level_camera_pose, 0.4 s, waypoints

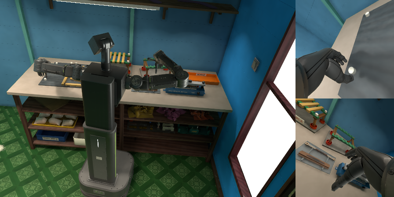R 153 908 1641, 0 100 0, 19 0 98, 81, tips 13 -10 103, 18 89 104, 3 90 105, -11 90 102, -24 88 86. L -865 1134 1775, 0 100 0, 75 0 -66, 42, tips 13 -12 105, 18 -66 106, 3 -67 106, -10 -67 102, -23 -68 92. Base. Camera 1184, 5 59 80, 100 -8 0
R538727660500600500519500598081t500500500i500500500m500500500r500500500l500500500 L284784694500600500575500434042t500500500i500500500m500500500r500500500l500500500 B500500500

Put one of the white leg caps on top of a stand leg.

L284785694500600500574500433041t500497500i500502500m500503500r500502500l500501500
